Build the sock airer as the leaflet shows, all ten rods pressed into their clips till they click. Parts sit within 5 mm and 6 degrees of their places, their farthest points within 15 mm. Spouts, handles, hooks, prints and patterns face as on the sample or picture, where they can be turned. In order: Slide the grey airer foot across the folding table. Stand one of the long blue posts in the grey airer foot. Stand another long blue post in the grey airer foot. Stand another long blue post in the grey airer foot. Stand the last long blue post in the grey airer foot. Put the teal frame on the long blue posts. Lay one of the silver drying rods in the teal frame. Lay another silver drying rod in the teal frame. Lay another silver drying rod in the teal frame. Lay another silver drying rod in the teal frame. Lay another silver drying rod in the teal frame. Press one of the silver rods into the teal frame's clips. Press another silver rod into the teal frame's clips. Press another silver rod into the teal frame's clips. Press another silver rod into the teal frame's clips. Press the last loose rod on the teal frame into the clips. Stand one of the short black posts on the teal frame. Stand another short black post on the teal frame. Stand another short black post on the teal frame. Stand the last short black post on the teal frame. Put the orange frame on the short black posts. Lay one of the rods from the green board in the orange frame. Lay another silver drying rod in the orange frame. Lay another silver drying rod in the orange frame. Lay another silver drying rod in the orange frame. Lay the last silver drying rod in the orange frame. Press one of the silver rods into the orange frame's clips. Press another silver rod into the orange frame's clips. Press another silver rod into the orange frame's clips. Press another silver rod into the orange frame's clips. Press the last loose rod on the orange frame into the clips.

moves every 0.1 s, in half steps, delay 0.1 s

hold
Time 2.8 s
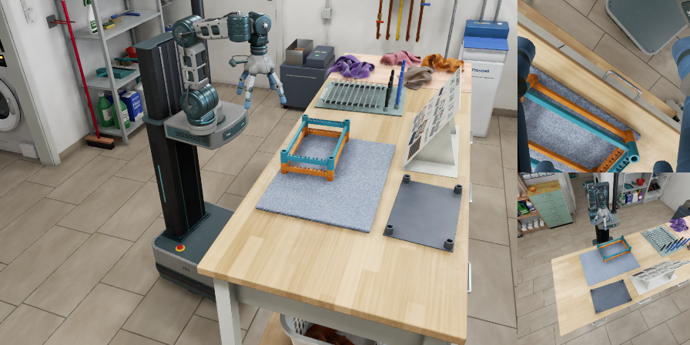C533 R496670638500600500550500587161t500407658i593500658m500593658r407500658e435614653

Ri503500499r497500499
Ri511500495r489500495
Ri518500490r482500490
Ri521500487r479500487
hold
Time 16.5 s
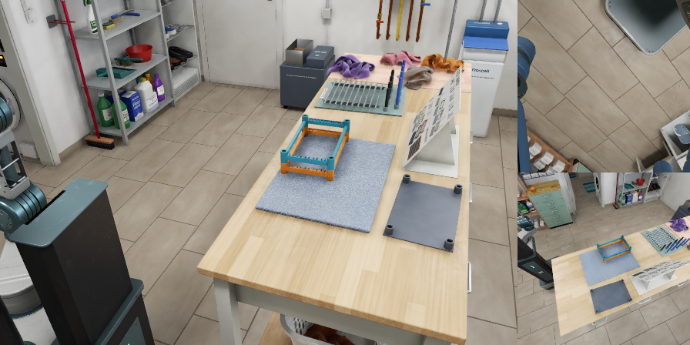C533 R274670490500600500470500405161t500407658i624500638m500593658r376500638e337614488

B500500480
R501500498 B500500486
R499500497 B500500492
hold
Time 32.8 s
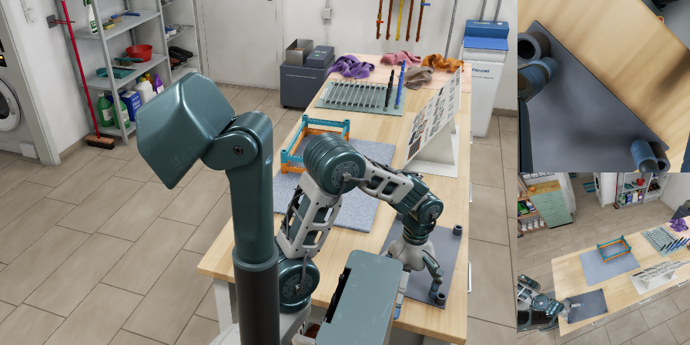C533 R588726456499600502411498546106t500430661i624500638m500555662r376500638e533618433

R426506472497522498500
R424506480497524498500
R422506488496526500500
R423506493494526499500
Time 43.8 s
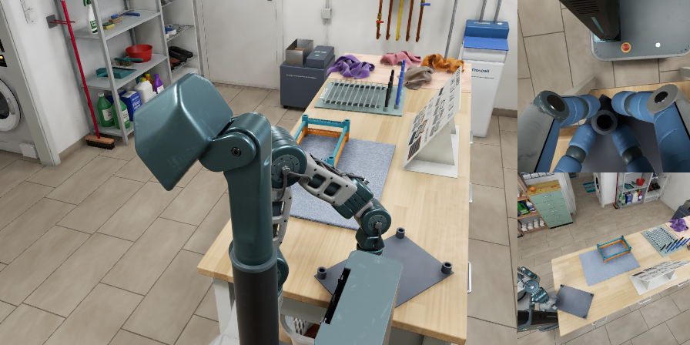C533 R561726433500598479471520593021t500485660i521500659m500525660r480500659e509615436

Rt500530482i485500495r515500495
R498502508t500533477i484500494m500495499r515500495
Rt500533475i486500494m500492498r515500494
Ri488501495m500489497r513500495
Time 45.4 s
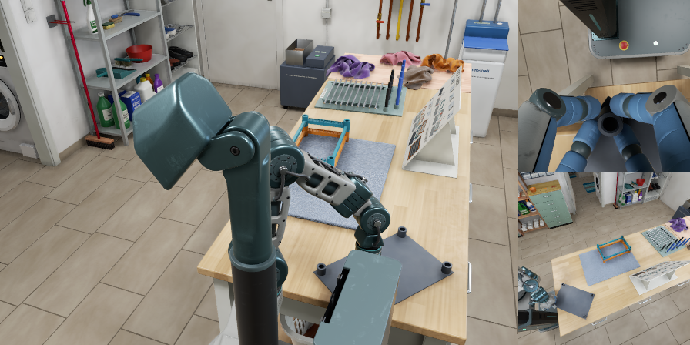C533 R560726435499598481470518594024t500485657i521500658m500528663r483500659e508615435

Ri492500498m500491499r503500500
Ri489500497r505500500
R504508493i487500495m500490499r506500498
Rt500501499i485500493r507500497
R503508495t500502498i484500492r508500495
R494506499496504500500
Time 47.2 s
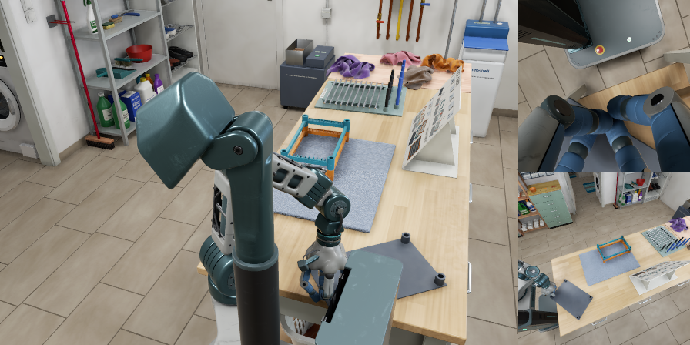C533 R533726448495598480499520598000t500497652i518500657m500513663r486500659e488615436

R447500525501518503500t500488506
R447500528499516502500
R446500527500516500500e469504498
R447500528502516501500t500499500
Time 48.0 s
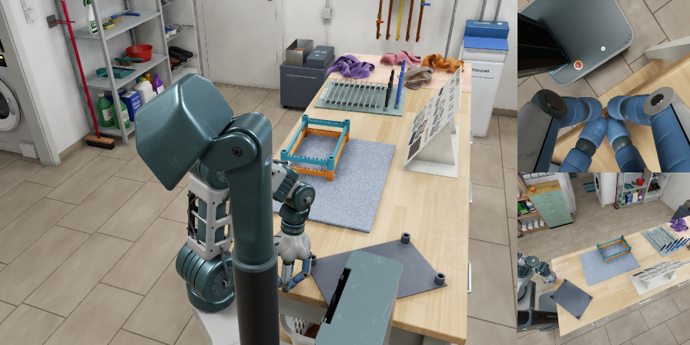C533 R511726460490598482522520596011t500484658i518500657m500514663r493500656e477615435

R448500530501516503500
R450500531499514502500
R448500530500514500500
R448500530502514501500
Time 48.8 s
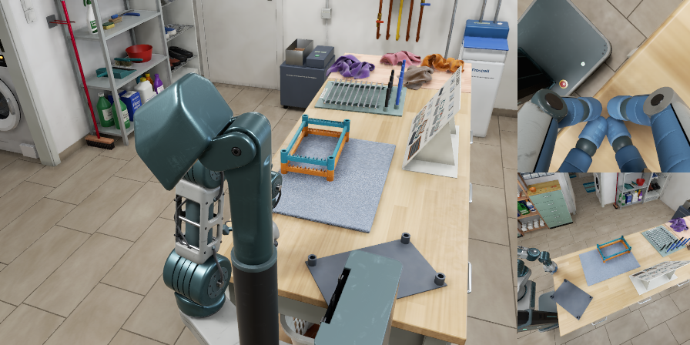C533 R490726474486598485541520589011t500484658i518500657m500514663r493500656e471616436

R452500532502514501500
R451500534502512501500
R451500534502512501500
R451500537502512501500
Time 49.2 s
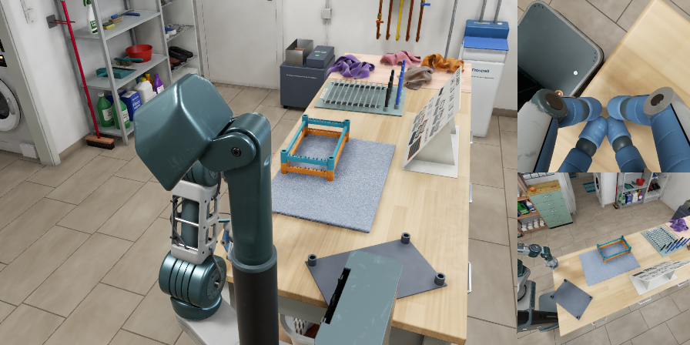C533 R479726482485598486549519585011t500484658i518500657m500514663r493500656e469617438

R452500535501512503500
R454500536499514502500
R455500534500512500500
R459500532502510501500
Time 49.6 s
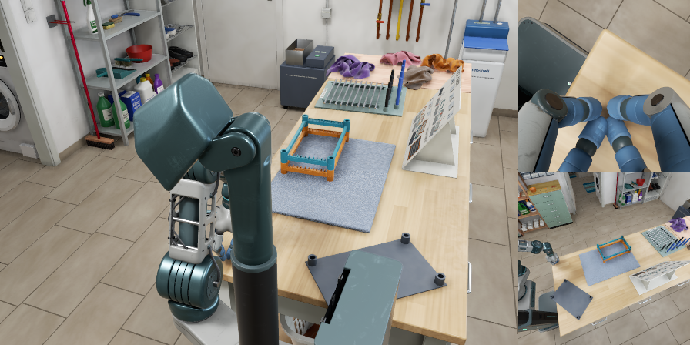C533 R470726490484598487557520580011t500484658i518500657m500514663r493500656e467618442

R466500527502508501500
R475500523500508500500
R481500517500506500500
R488500509
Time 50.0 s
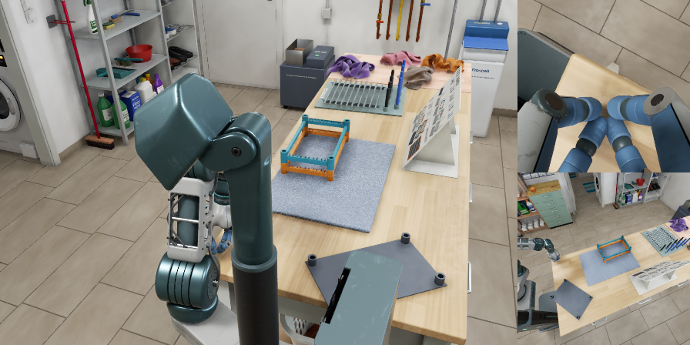C533 R464726495483598488562520576011t500484658i518500657m500514663r493500656e466619445

R496498502502500501500
hold
hold
hold
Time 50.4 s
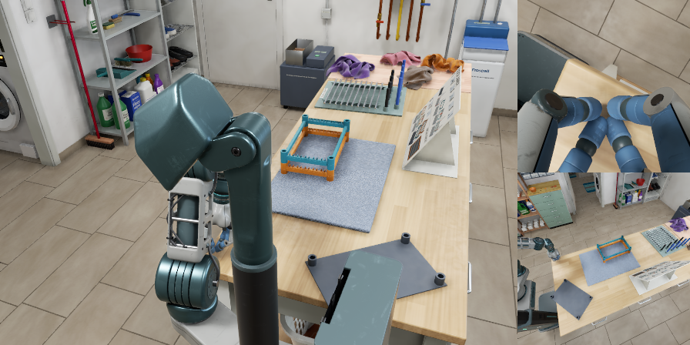C533 R463726495483598489561520576011t500484658i518500657m500514663r493500656e466619445

R500482500t500495500i571500502m500507495r439500510
R503462499500498500500t500484500i597500489m500518495r390500488
R517458494503494499500
R536466489504490498500i543500481
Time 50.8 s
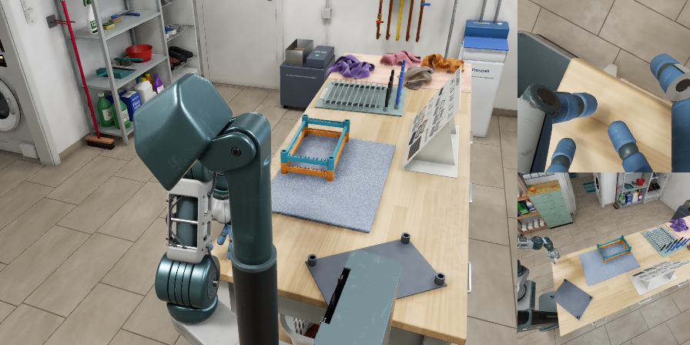C533 R465720495483598489560519578037t500471658i601500655m500527658r404500657e466618441

R565478479506484497500i518500488r480500488
R587486473506478497500r488500491
R598492469507476495500i506500495r491500493
R602494466506476494500i506500495r493500494
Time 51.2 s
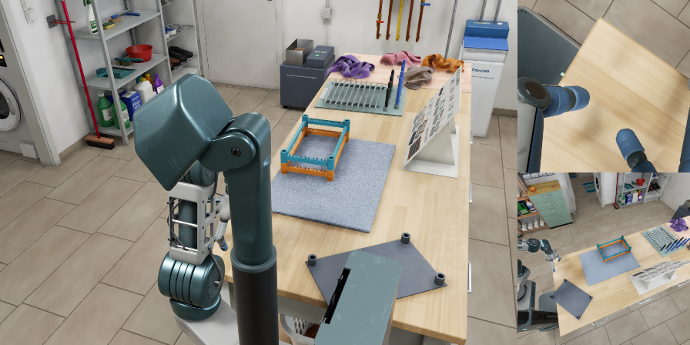C533 R481716489487599493549513586045t500468658i618500643m500532658r380500641e468616435

R601496461504476493500i505500495
R601496456504474493500i504500496
R598496453504474493500
R597496447502474492500
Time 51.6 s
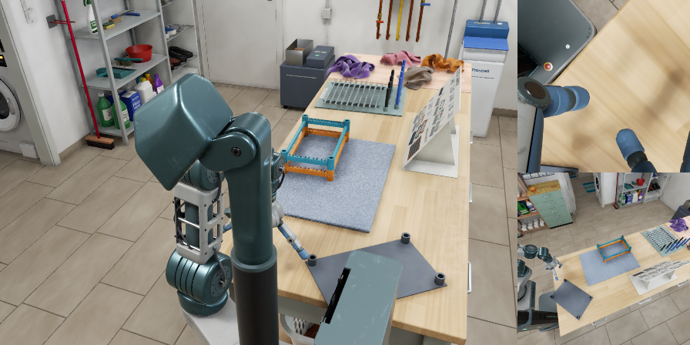C533 R502715480492600495532508594045t500468658i623500639m500532658r376500638e471614432

R594498443499476493500
R590498439498476492500
R586498434497474494500
R584496430496474495500
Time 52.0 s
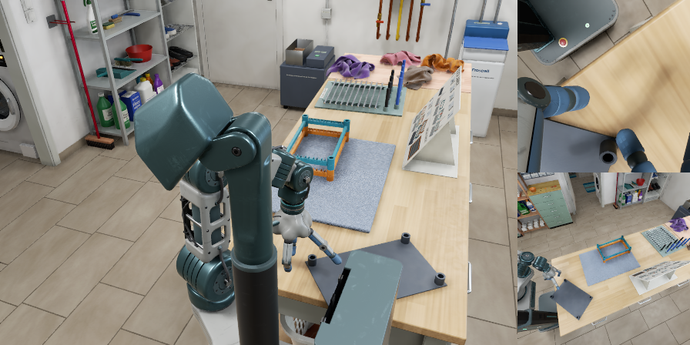C533 R521715466497600494515507599045t500468658i624500638m500532658r376500638e474614430

R581496426496474495500
R578496424493476496500
R573498424492476498500
R569502431492478498500
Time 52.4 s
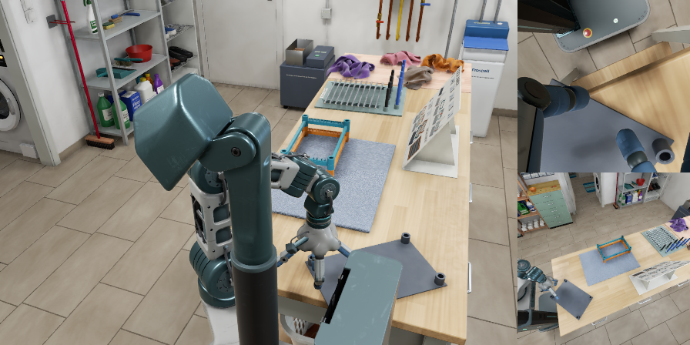C533 R536714450500600490496510599045t500468658i624500638m500532658r376500638e479614431

R553508447492482498500
R534514464494488499500
R517512482
R506504494498498499500
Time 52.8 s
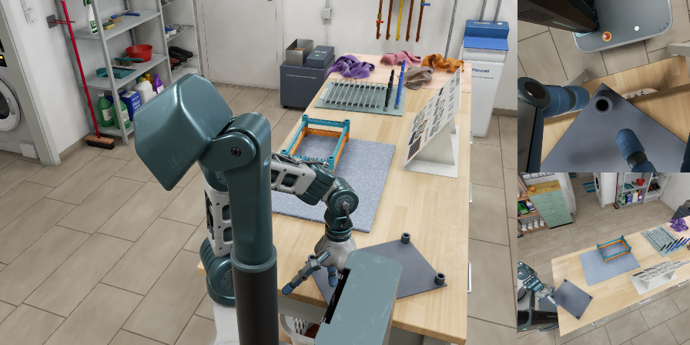C533 R544716442501599487487513598045t500468658i624500638m500532658r376500638e484614433

hold
hold
hold
R502516501t500504499m500494498
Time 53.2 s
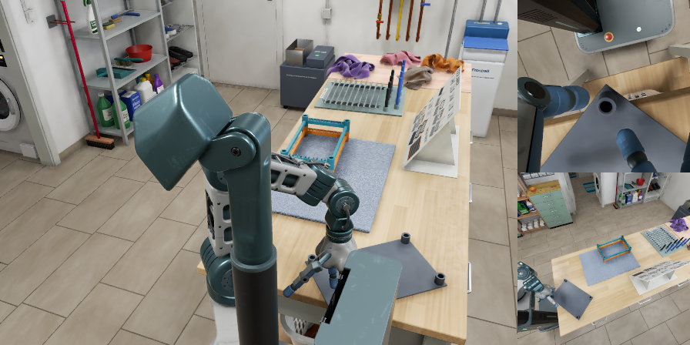C533 R544716441502599486487514598045t500468658i624500638m500532658r376500638e484614433

R503530502t500514494i498500502m500479491r504500504
R503538502t500505498i500500499m500492497r500500501
R503538502t500513495i498500502m500480491r504500504
R501536503t500498502i501500499m500502502r499500499
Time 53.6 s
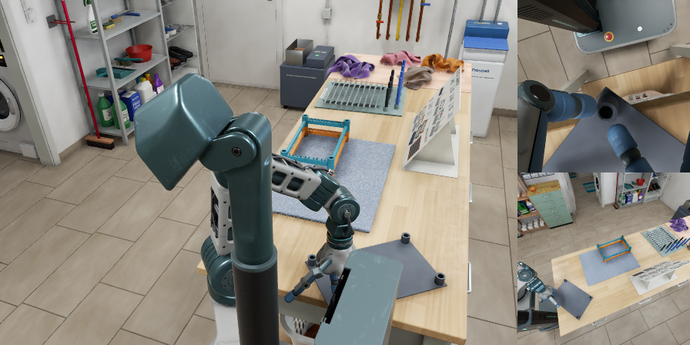C533 R545723442502599486487514598020t500478654i623500639m500517652r378500640e489615435

R499530502t500506498i498500502m500490496r501500501
R499520497t500491504i501500498m500517508r497500497
Rt500493504m500517508
Rt500493504m500517507
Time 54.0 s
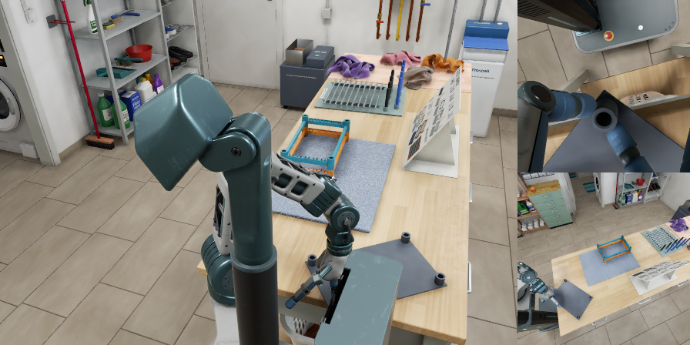C533 R545727442502599486487514598031t500474657i623500639m500524657r377500639e492615436

Rt500498501m500506502
Rt500501500m500504501
Rt500507499m500494500
hold
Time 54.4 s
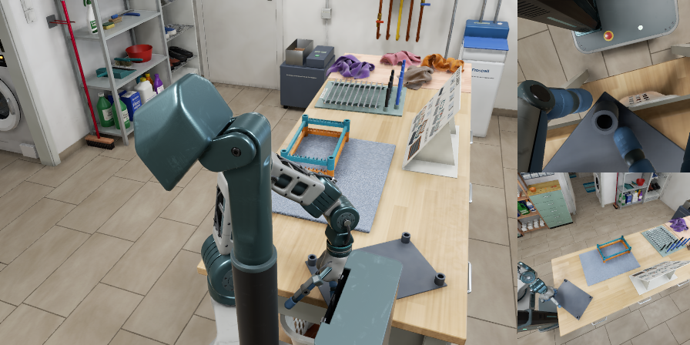C533 R545727442502599486487514598035t500474658i624500638m500527658r376500638e492615435

Rt500506499m500494499
Rt500505500m500493499
Rt500501500m500494500
Rt500499500m500495500
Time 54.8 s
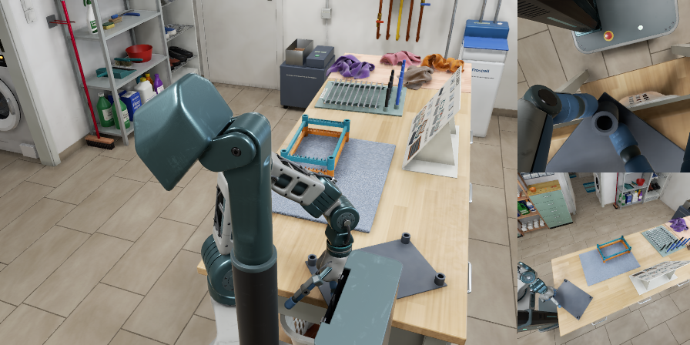C533 R545727442502599486487514598022t500479658i624500638m500520658r376500638e492615435

Rt500514493i499500501m500480489r502500502
Rt500528483i496500504m500463473r505500504
Rt500537473i493500506m500453456r507500506
Ri493500506r507500506
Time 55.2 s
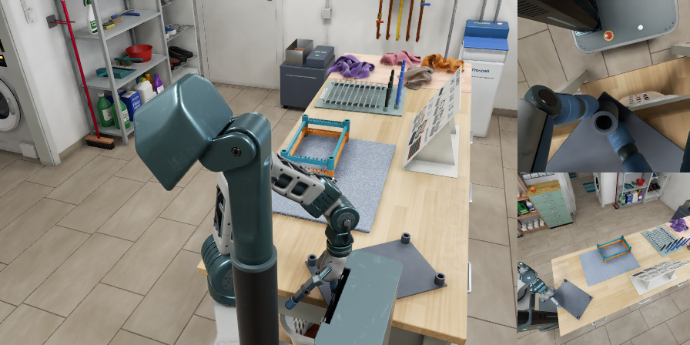C533 R545727442502599487487514598017t500481656i620500641m500517657r380500642e492615436

Rt500535475i493500505r507500505
Ri493500505r507500505
Ri493500505r507500505
Ri493500505r507500505
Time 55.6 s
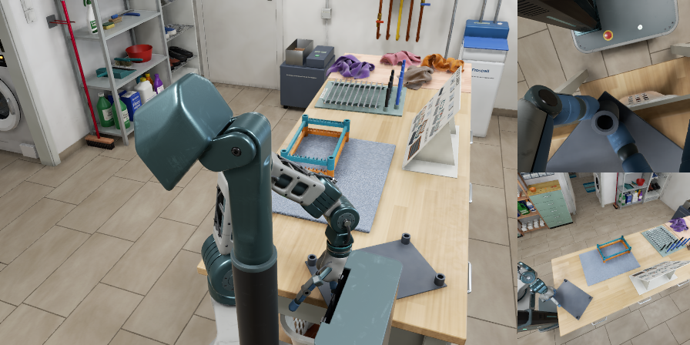C533 R545727442502599487486513598016t500481656i612500648m500516656r388500648e492615435

Ri493500505r507500505
Rt500521484i494500504m500468469r506500504
Ri497500502r503500502
Rt500491508i518500486m500509508r482500486
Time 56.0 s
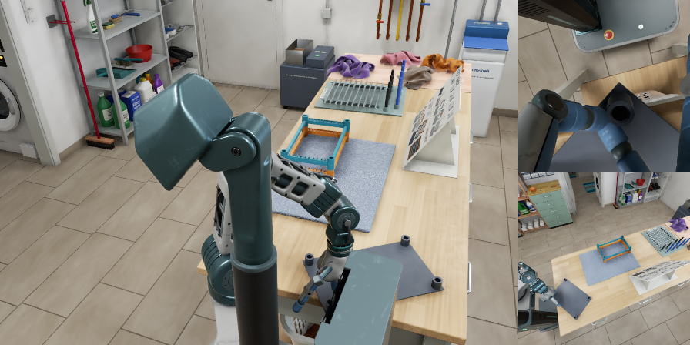C533 R545727442502599487487514598000t500493650i605500653m500505650r395500653e492615436

hold
R498500499500502500500t500494506m500507507
R498500499500514500500t500502502m500501503
R501502498500524500500t500505500m500497501
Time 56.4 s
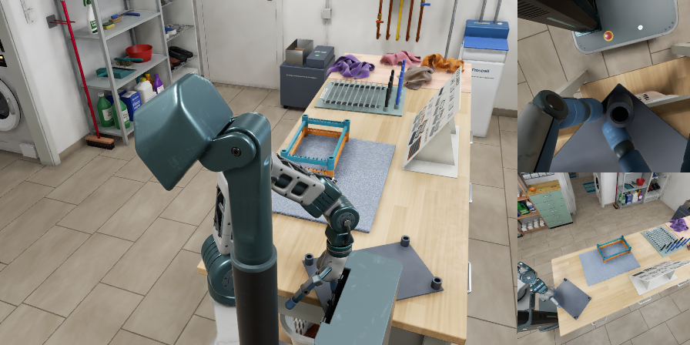C533 R545727442501599486491514599007t500486658i623500639m500512658r377500639e492615436

R501502498500520500500t500506500m500495500r499500499
Rt500506500m500494500
Rt500512493i498500502m500481489r502500502
Rt500523484i494500505m500466474r506500505
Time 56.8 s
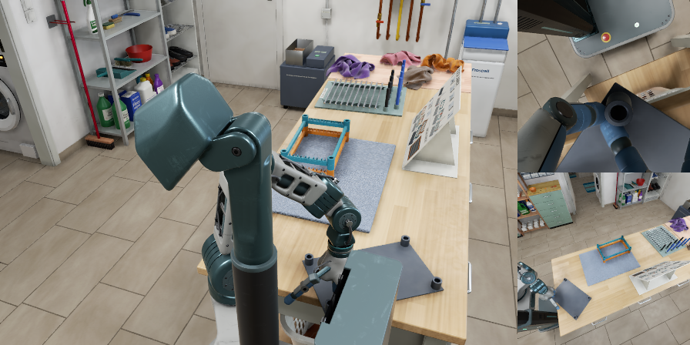C533 R545727442500599486499514599000t500493657i623500639m500507658r377500639e493615436

R498500499500508500500t500518488i493500506m500472480r507500506
R499500497500522500500i493500505r507500505
R500500496500530500500i493500505r507500505
R500500496500532500500t500522486i493500505m500467475r507500505
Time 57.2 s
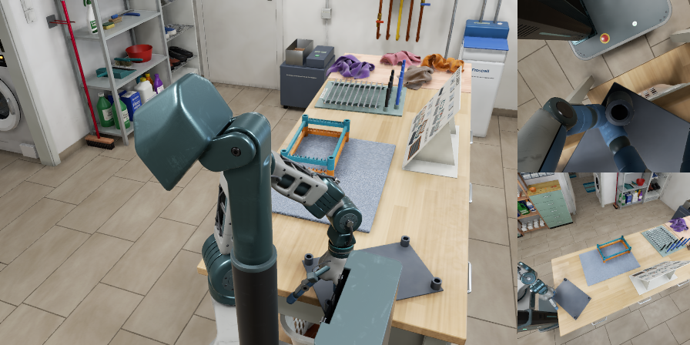C533 R545728441498599486512514598000t500494656i615500645m500506657r385500645e494615436

R497500501500522500500t500525482i493500505m500463469r507500505
R492500507500510500500t500528479i493500505m500459463r507500505
R483500513t500530477i493500504m500457460r507500504
R474500517502502501500t500525482i493500504m500463468r507500504
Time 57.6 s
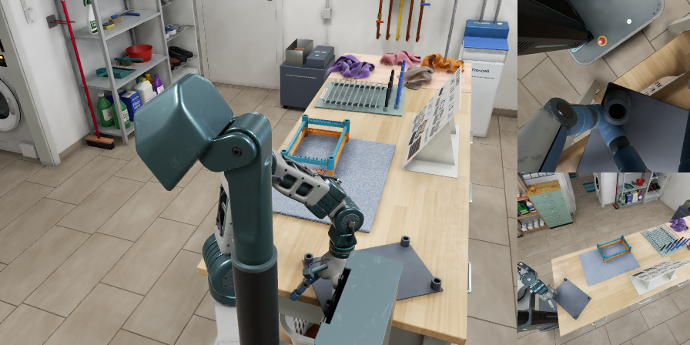C533 R544727442497599486523514596000t500494656i607500651m500506657r393500651e494615436

R464500523i493500504m500463469r508500504
R456500528t500528479i493500503m500459463r508500504
R452500532499502502500t500531476m500456457
R449500533t500534472i497500501m500453451
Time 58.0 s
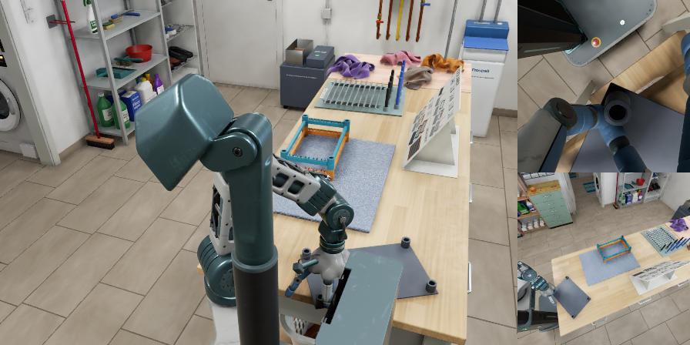C533 R537727447497599487525513596000t500494656i598500655m500506657r402500655e489615436

R453500531t500534471m500452449
R455500527500502500500
R462500522
R469500519501500503500
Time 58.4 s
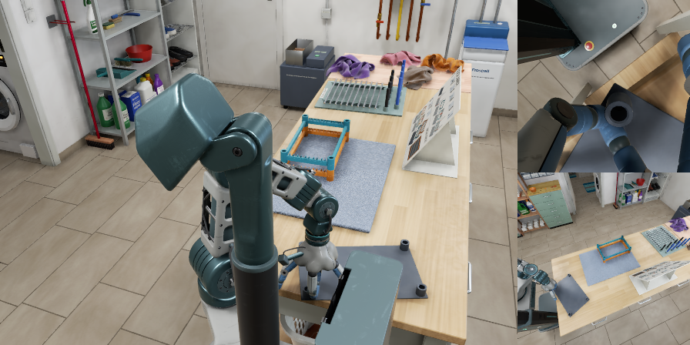C533 R530727453498599487527514595000t500495656i598500655m500506657r403500656e484615435

R477502512
hold
hold
R493500501
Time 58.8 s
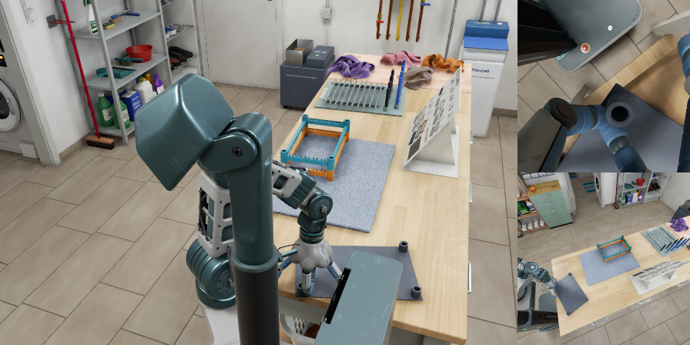C533 R528728455497599487527513595000t500495656i598500655m500506657r403500656e484615435

hold
R497500498500504500500
R498500499500516500500
R498500499500526500500t500533472m500453450
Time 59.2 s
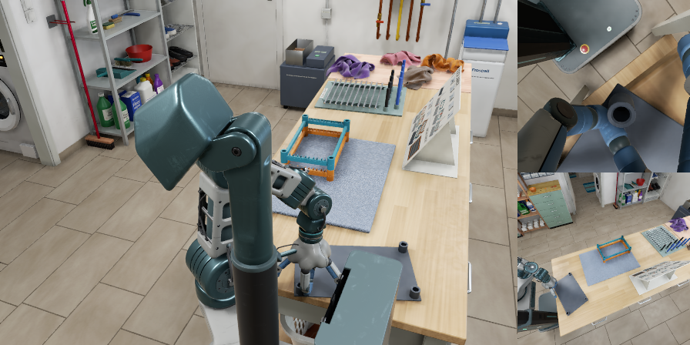C533 R527727455496599487531513594000t500495656i598500655m500506657r403500656e484615435

R499500497500532500500t500532474i499500501m500454453
R497500501500528500500t500533472m500452450
R493500508500516500500
R487500518
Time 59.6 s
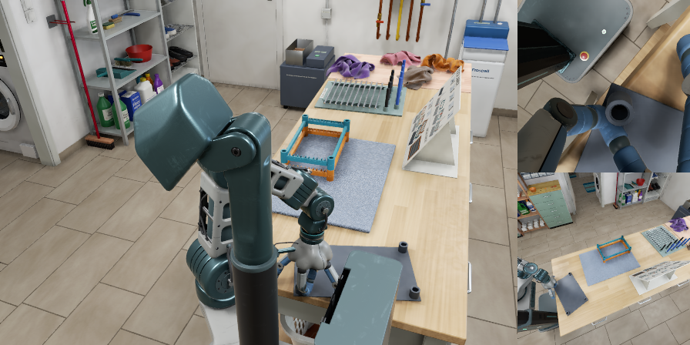C533 R526728455494599488548514586000t500495656i597500656m500506657r403500656e484615436

R480500528t500531475m500455455
R472500537502496501500t500533472m500453450
R465500545
R461500549500494500500
